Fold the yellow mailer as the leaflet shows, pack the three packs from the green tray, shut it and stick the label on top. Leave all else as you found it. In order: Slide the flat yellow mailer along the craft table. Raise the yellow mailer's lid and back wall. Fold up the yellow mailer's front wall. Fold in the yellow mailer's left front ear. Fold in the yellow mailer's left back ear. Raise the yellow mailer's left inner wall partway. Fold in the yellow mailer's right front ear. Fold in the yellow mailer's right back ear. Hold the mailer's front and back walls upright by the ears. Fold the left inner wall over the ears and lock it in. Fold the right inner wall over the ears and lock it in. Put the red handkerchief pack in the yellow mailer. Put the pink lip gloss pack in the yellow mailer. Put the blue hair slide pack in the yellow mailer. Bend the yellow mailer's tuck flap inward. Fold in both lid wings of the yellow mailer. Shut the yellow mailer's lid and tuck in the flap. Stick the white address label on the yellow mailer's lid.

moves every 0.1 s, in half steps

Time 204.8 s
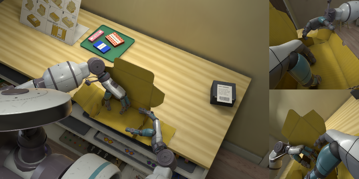C551 R514827460413509549549502587107t521495653i530621655m508624654e507834306 L490844487497596473405506531047t523477653i530409654m505408654e368795465

R502514502500500502500t500506500i500495500m498494500 Lt500500501
R502516502502500500500t500509500i500492500m498491500 Lm501499501
R501514504t500510500i500490500m498488500 Lt499500500
R501510506t500510500i500490500m497487501
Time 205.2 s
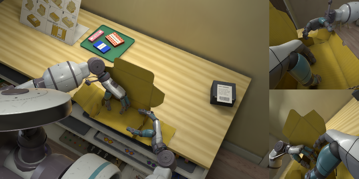C551 R515828460413509549549498587090t521504653i530612655m509618654e505835306 L490844487497596473405506531047t523476654i530409654m506408655e368795465

R501508506t500511500i500490500m497487501
R501510504t500510500i500490500m497488500 Lt498500500
R501510504t500510500i500489500m497488500
R501510504t500509500i500489500m497488500 Lt497500500
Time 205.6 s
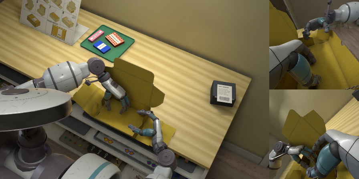C551 R515828461413509549549498587067t522516653i530598655m509610654e506835307 L490844487497596473405506531047t523476654i530409654m506408655e367795465

R501510504497500504500t500508500i500489500m497488500
R501510504t500508500i500489500m497488500
R501512506t500509500i500489500m497488500 Lt497500499
R499512506497500504500t499509500i500494500m497488500 Lt496500499
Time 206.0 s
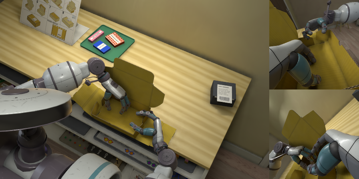C551 R516828462413509549549497587050t522524654i530586655m508604655e506835308 L490844487497596473405506531047t523476654i530409654m506408654e367795465

R499512504498500502500t499510500i500495500m497488500
R499512504498500502500t500503499m497487499 Lm500499501
R499512504498500502500t500504500m498487499 Lt498499500i500501500m500500501
R499514506t500504500m498486499 Lt499495500i500503500m500502500
